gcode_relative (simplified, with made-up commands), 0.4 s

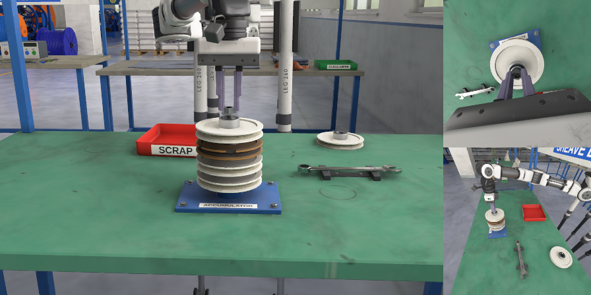R 873 44 196, 0 0 -100, 5 -100 0, 18. Base. Camera 1656 139 358, -94 -13 -30, -14 99 -1

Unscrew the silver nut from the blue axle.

G91 G1 X0.1 Y0.5 Z0.1 A-0.6 B0.0 C2.6 S31.0
